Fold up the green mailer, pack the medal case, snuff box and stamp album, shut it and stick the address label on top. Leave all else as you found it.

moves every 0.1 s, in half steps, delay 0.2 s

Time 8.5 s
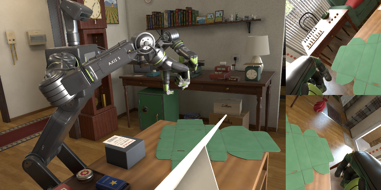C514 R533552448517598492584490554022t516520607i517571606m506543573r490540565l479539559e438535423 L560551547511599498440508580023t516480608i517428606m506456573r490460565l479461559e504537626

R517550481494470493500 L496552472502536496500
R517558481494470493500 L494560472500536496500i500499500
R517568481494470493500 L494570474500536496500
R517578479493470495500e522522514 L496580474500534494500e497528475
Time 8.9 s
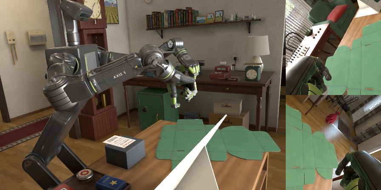C514 R537563443523597492569489572026t516518606i516575607m506543574r490540566l479539560e439539424 L560562540513599496465508593026t516482606i516425608m506456574r490460566l478461559e504542622

R517590481493472495500 L496592474500532494500
R513598484494478493500 L495600481500528496500
R509602489495484496500 L495602485499522497500
R505596493497490497500 L499598493499512497500
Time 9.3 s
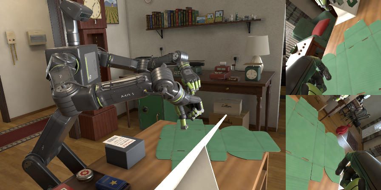C514 R542581439528596494552491585026t516518606i516575607m506543574r490540566l479539560e444544427 L559581534515599493490508599026t516482606i516425608m506456574r490460566l478461559e502550617

R500590500499494497500 L499592497
R497580501 L497580501500502500500
R497564501 L497564501
R499536502 L499538502
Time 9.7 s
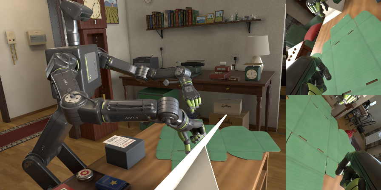C514 R543602437530595495545491589026t516518606i516575607m506543574r490540566l479539560e447553431 L559602532515598492498509600026t516482606i516425608m506456574r490460566l478461559e499559612

R498512504
L497500503
hold
hold
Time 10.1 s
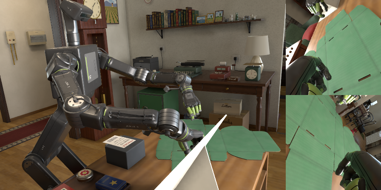C514 R543608437530595494545491589026t516518606i516575607m506543574r490540566l479539560e448557433 L559608532515598492499509600026t516482606i516425608m506456574r490460566l478461559e498563610

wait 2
R497500503
L497500503
hold
R498500504
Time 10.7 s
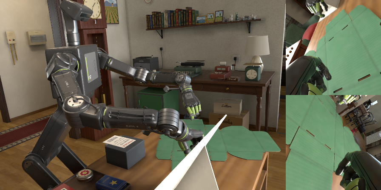C514 R543608437530595494545491589026t516518606i516575607m506543574r490540566l479539560e448557433 L559608532515598492498509600026t516482606i516425608m506456574r490460566l478461559e498563610

hold
R497510503 L498512504
R495532502 L497532503
R494548504 L495546502
R493552506 L496550505
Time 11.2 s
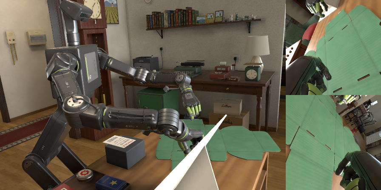C514 R543609437530595494545491589026t516518606i516575607m506543574r490540566l479539560e447557433 L559609532515598492498509600026t516482606i516425608m506456574r490460566l478461559e498563610

R494540504 L494536504
R495522502 L492512503
R497506503
R497504503
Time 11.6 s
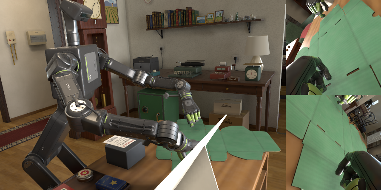C514 R542619438530595494545491589026t516518606i516575607m506543574r490540566l479539560e448561435 L558618533515599492498508600026t516482606i516425608m506456574r490460566l478461559e496567608

L499504502
R499504502
R499504502 L499504502
R499504502 L501504503
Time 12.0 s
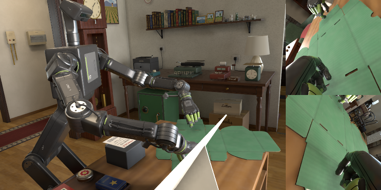C514 R541620438530595494545491589026t516518606i516575607m506543574r490540566l479539560e448562436 L558618533515598492498508600026t516482606i516425608m506456574r490460566l478461559e495567609

R497504501 L501504503
R497504501 L499504502
hold
hold
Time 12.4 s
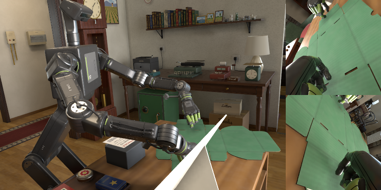C514 R542621438530595494545491589026t516518606i516575607m506543574r490540566l479539560e448562436 L558619533515598492498509600026t516482606i516425608m506456574r490460566l478461559e495567608

Rt501500500
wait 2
Rt501500500 L499502502
R498502504
R498504504 L499502502
L501504503
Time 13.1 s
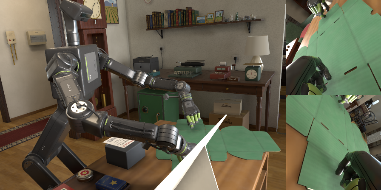C514 R542621438530595494545491589026t517518606i516575607m506543574r490540566l479539560e448562436 L558620533515598492498508600026t516482606i516425608m506456574r490460566l478461559e495567608

R497506501
Rt501501500 L500504500
L500504500
R498504504t500500501 L501506503
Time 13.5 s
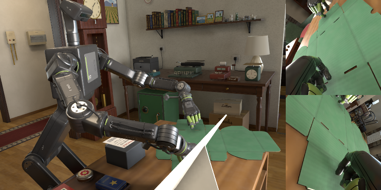C514 R541621438530595494545491589026t517519606i516575607m506543574r490540566l479539560e448562436 L559620533515598492498509600026t516482606i516425608m506456574r490460566l478461559e495567607

Rt499500501 L501504503
hold
hold
Rt499499501
L499502502
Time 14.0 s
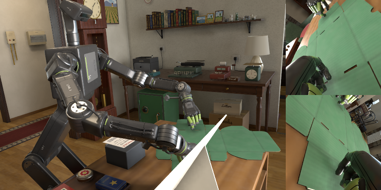C514 R541621438530595494545491589025t516519606i516575607m506543574r490540566l479539560e448562436 L559621533515598492498509600026t516482606i516425608m506456574r490460566l478461559e495567606

L499504502
Lt501500500
L499506502
Lt501500501
R499504502500500500500 L499504502
Lt500500501
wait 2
L500500520t499500500
L505494541
L507494555
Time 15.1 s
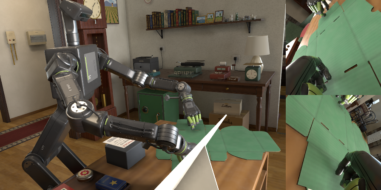C514 R541621438530595494545492589026t516519607i516575607m506543574r490540566l479539560e448562436 L559621533515598492498508600026t517481606i516425608m506456574r490460566l478461559e495567606

R497504501 L505496561
L506500563
L506502563
Rt501499500 L507502561
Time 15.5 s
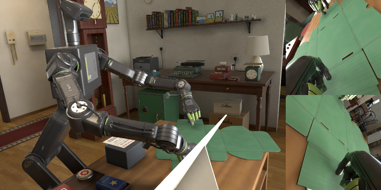C514 R542621438530595494545492589026t516519607i516575607m506543574r490540566l479539560e448562436 L561620543515598492498509600026t516481606i516425608m506456574r490460566l478461559e495568614

L507502561498500499500
L505510545490500498500
L500516526481500499500
R498504506 L498516510483500499500
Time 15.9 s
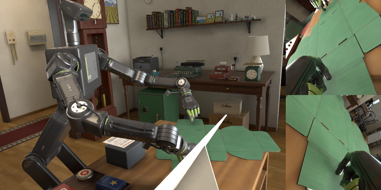C514 R542621438530595494545491589025t516519606i516575607m506543574r490540566l479539560e448562436 L563620557516598491498509600026t516481606i516425608m506456574r490460566l478461559e493568622

R499504508 L498510499489500500500
R501504513 L498504490
R501506518 L496500490
R500506515 L497494492
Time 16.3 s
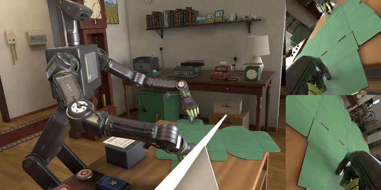C514 R542621438530595494545492589026t516518606i516575607m506543574r490540566l479539560e448562436 L563622559516597480499520598026t516481606i516425608m506456574r490460566l478461559e491571624

R500504515t501501500 L497490492504500502500
R500498515t502502500 L498490490513500501500
R500490515 L496490488520500500500
R501486518t503504498 L494488484515500500500t501498499e518476494
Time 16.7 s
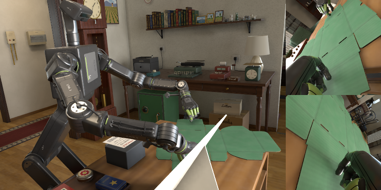C514 R542621440530595493545492589028t515516607i516575607m506543574r490540566l479539560e448562436 L562621558516597481498519598027t516483607i516425607m506456574r490460566l478461559e491571623

R502484522 L492486482506500500500t501497499
R502488522t503506497 L494490484502500501500t501496498
Rt503507496
Lt502494497
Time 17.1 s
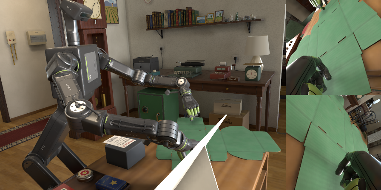C514 R542619440530595493545492589030t516515609i516575607m506543574r490540566l479539560e447561435 L563619557516598492498509600029t515484608i516425607m506456574r490460566l478461559e493567623

Rt503508495
R504498521 L494498484t502494497
R504484526t503508494 L491486479t503494497
R504472532 L491472475
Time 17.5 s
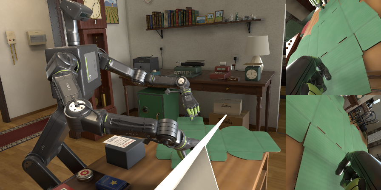C514 R542618440530595493545492589029t516515608i516575607m506543574r490540566l479539560e447561435 L563619557516598493498508600028t516483607i516425607m506456574r490460566l478461559e494567623

R505466539t504508493 L489468469
R507472546 L487472464
R508480549t504504496 L487478458t503495498
R507490551t504501498 L488486456
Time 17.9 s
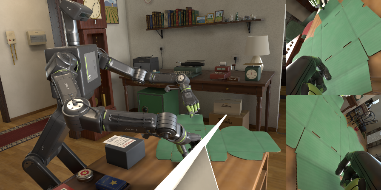C514 R542612442531595493546492589024t517520605i516575607m506543574r490540566l479539560e446559434 L562613556516598492498508600026t516481606i516425607m506456574r490460566l478461559e494565624

R506498548499500502500 L489494454502500501500t503497499
R507494540497502503500t501496501 L493494460504500500500t501499500
R505492541491500505500t500496500 L487496458509500499500t500500501
R503496538489500506500t500497500 L487504464513500499500t499501501
